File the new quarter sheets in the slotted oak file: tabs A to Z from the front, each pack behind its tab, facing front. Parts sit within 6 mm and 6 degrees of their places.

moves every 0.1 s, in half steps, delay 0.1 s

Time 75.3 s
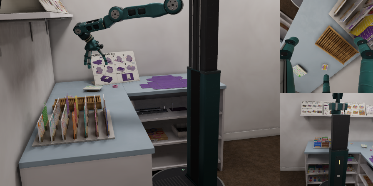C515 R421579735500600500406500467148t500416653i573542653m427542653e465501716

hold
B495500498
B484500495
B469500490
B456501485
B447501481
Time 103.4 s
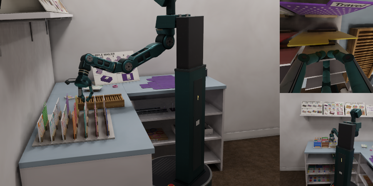C515 R411624685498598517536485592008t500489652i510506653m487507653e473582725

Ri495497499
R500496500t500509495i488493491m513492492
R500480500t500519489i477487480m525485482
R500460500t500525484i470482471m533481473
R500434500
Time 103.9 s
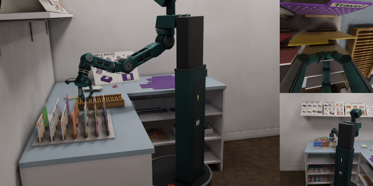C515 R411623685498598517536485592001t500492650i505503651m489507652e473581725

R500412500i471483473
R500402500t500521485
R499402502
R494404511
R486410527
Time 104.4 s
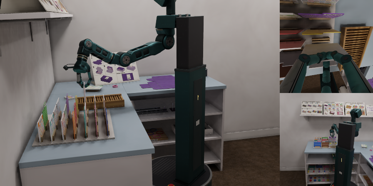C515 R411600685497598517536485592000t500494650i505503651m489506651e469569723

R470438552
R458464575501498498500
R454482587
R455490589
R459498591
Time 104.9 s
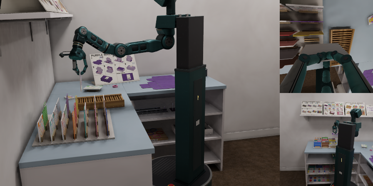C515 R402585701498598518535484592000t500494650i505503651m489506651e463556731

R462502593500498500500
R465506592
R468510591
R474512579499498502500
R484510560
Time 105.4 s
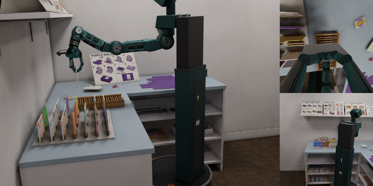C515 R392587726498598518534484593000t500494650i505503651m489506651e457555746

R492506532
hold
R501498498
hold
hold
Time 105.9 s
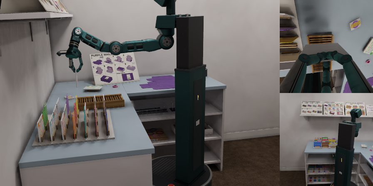C515 R390588734497599517533485593000t500494650i505503651m489506651e456556751

hold
hold
R501500498
hold
hold
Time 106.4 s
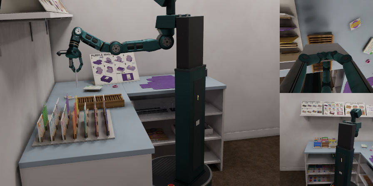C515 R390588733497598517533485593000t500494650i505503651m489506651e456556751

hold
R498530504499498497500
R496564507
R497584505
R497586501
R500582500
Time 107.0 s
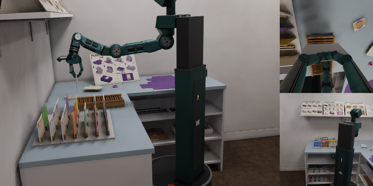C515 R389599734498599517532485593000t500494650i505503651m489506651e457562752

R500574500
R500554500
R502536501
R500530500
R500530500
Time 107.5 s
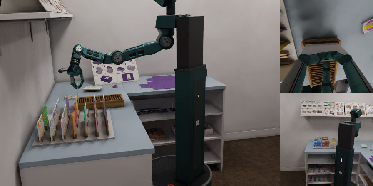C515 R389617734498599517532485593000t500494650i505503651m489506651e459572752

R500528500
R500524500
R500516500
hold
hold
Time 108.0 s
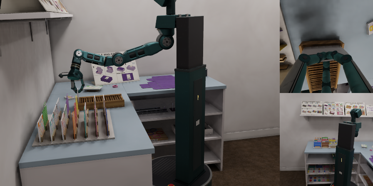C515 R389624734498599517532485593000t500494650i505503651m489506651e460575752

hold
R500502500t500518488i474485477m528484478
Rt500504495i490494490m514492490
R500504500t500487501i509505499m496502499
R500504500t500482503i517510502m489506501
Rt500483504i519511503m488507502
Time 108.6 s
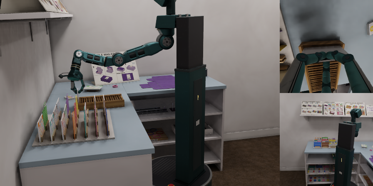C515 R389625734498599517532485593007t500488649i508505649m487507651e460575752

R502496501
R502470501i504503501m496502501
R502442496
R507422479498500499500i498499500m501500500
R518422457496500498500
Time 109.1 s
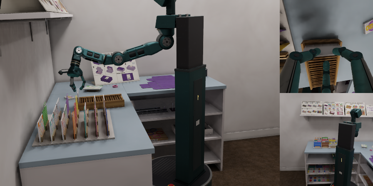C515 R389616734498599517532485593036t500474653i523513653m477513653e459574752

R533446434496502500500
R544472417495504502500
R552490410494502499500
R557496410492502498500
R564502414490502497500
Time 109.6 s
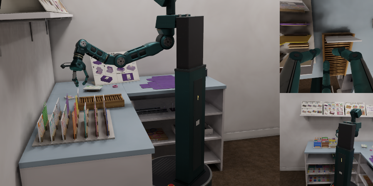C515 R400606713498599511534490594035t500474653i522513653m478513653e462575743

R568506418489502499500
R572510423491502500500
R573512430492502498500
R567512442491502495500
R552512457493500496500
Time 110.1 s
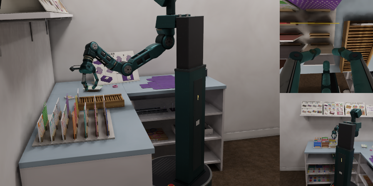C515 R419608692499600503536498593035t500474653i522513653m478513653e472588732

R529508479496500498500
R510502494
hold
hold
R497528501t500504500i497498500m503498500
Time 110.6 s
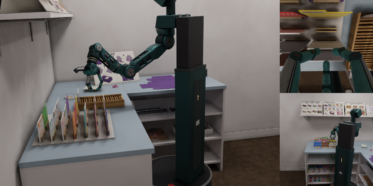C515 R425609688500600500536500593035t500474653i522513653m478513653e476592730

R496554500t500506500i495497500m505497500
R497560501t500506500
R500548500t500506500i495497500m505497500
R502534501t500506500i495497500m505497500
R504522500t500506500i495497500m505497500
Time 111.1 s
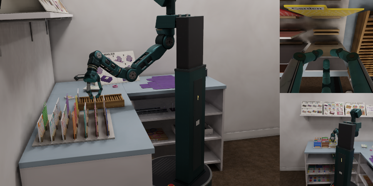C515 R424622688501600500536499593021t500482653i517510653m483510653e479597732

R502510501t500506500i495497500m505497500
R502506501t500506500i495497500m505497500
Rt500506500i495497500m505497500
Rt500501499i495497499m501499499
R500500500i494497499
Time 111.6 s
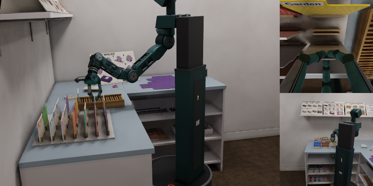C515 R425624688500600500536500593007t500490654i510506653m488507654e480599732

Rt500503499i498499499m504498498
Rt500514494i486492491m517490491
Rt500523487i475486480m529483480
Rt500527482i468482471m536480470
Ri470483473
Rt500524483
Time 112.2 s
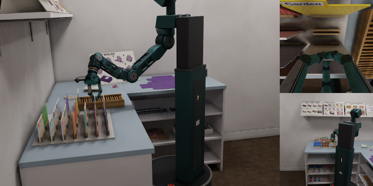C515 R425624688501600500536500593000t500494652i506503651m489506653e480599732

R500496500t500524483
R500478500
R500458500
R500432500
R500410500
R500398500
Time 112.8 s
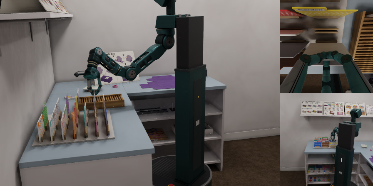C515 R425613688500600500536500593000t500494651i506503651m489506653e478595731

R499396502
R489404512
R476414528
R459442553503498499500
R446468573
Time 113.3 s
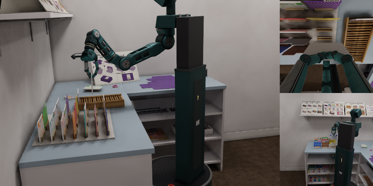C515 R421587692500600500536500593000t500494651i506503651m489506653e469578729

R442486585
R443492587500498500500
R446498589
R451502589
R457510590
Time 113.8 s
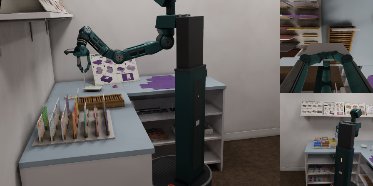C515 R406585715501600501534498594000t500494651i506503651m489506653e461569743

R461512590499498502500
R468512578497498501500
R477510560
R488506535
hold
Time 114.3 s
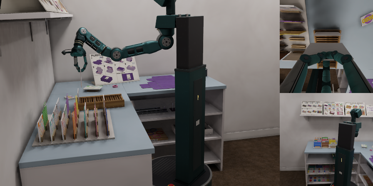C515 R397588735501600500533500594000t500494651i506503651m489506653e457567757

R501500498
hold
hold
hold
R498528499503500495500
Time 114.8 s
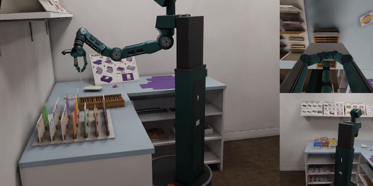C515 R397588735500600500533500594000t500494651i506503651m489506653e457567758

R495558497505498491500
R496578498
R498584499
R500582500500500500500
R502572501
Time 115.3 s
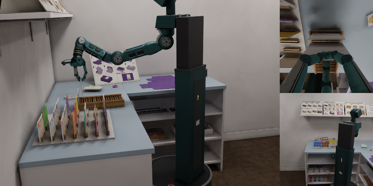C515 R396606735505600502532496595000t500494651i506503651m489506653e459573757

R502554501
R500536500
R500526500
R500526500
R500528500
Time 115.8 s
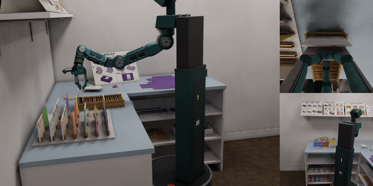C515 R396618735505600503532496595000t500494651i506503651m489506653e461581758

R500524500
R500514500
hold
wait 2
R500502500t500521485i474485477m531482475
R500504500t500506494i489494490m516491488
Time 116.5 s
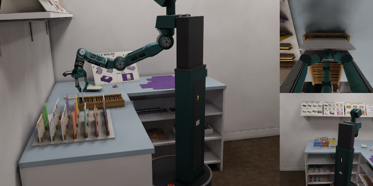C515 R396622735505600503532496595000t500494651i506503651m489506653e462583758

R500504500t500488500i509505500m496502498
R500504500t500483501i516509501m489506499
Rt500480502i518511502m488507500
R500496500t500488501i514508502m490506501
R500470500t500496501m496502501
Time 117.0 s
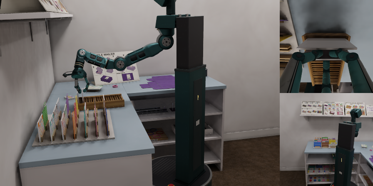C515 R396623735505600503532496595026t500478652i517510651m482511651e462583758

R495444504
R486432522503508504500i500500501
R475436543505518507500t500501500i498499500
R466456564508526511500
R461480579511530513500i498499500
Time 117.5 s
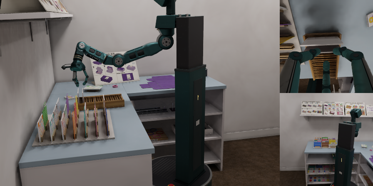C515 R393610740502600504538495592037t500474653i524514653m478513652e460577759

R459492587513530514500
R461492590513530514500
R467492593515530515500
R470492595517530516500
R474492597517528516500
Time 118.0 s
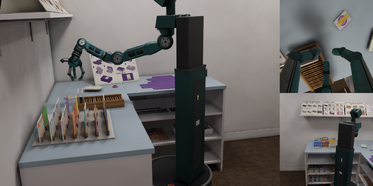C515 R383606764493598516563492577035t500474653i522513653m478513652e459575767

R477494599517526516500
R481496601517526516500
R485498601518526517500
R490498601519524515500
R491498602519524515500
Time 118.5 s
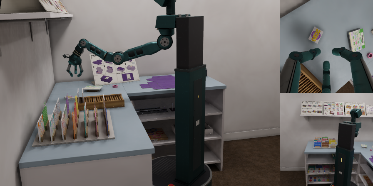C515 R376605791485593534582492557035t500474653i522513653m478513652e460576775

R496498602519524515500
R501500600520522513500
R505500602522520514500
R509500602522520514500
R515502601523520512500
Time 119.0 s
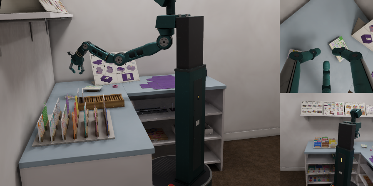C515 R376604820483583554593495536035t500474653i522513653m478513652e462580783

R517502597523520512500
R515502583521516511500
R514502564516512508500
R509500534509506505500
hold
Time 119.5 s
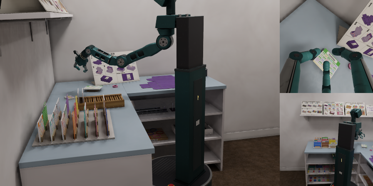C515 R380604844486570570598500520035t500474653i522513653m478513652e466584789

R500500500
hold
hold
B498500498
B494500495
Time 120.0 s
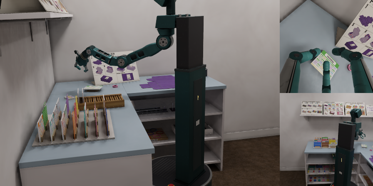C515 R380604846486568572598500520035t500474653i522513653m478513652e466585790

R501498498 B490500491
B485500487
B481500483
B477500480
B473501477
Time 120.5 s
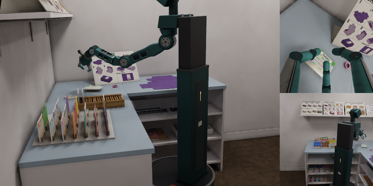C515 R389604849489568572599500516035t500474653i522513653m478513652e472585789

R502500501 B469501473
B466501470
R503498499 B462501467
B458501463
B454502460
